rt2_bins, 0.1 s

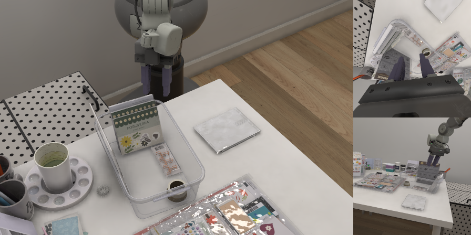R 637 150 199, 32 5 -94, 1 100 5, 40. Camera 1540 411 1004, -70 -16 -69, -22 98 -1

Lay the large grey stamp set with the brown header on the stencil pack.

0 143 116 134 132 127 147 146
